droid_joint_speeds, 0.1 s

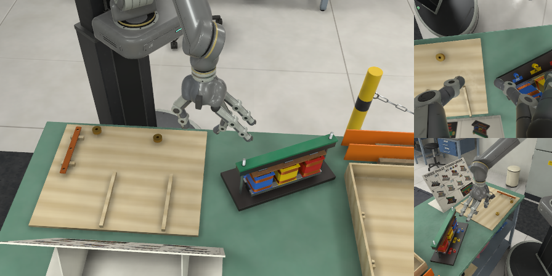R joints 18 19 0 114 -14 54 -64, 519 -148 941, 2 0 -100, 85 53 1, 64, tips 0 -53 176, 30 124 157, 0 34 178, -30 124 157. Torso joints 720. Base. Camera 1080 -723 1795, -46 48 -75, 72 70 1

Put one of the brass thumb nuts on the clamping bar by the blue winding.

[0.26, -0.13, 0.07, 0.34, 0.01, -0.23, -0.76, 0.67, 0.000, 0.038, 0.000, 0.000, 0.000, 0.000, 0.000, -0.012, 0.001, 0.000, 0.000, 0.000, 0.000, 0.000, 0.000, 0.00]
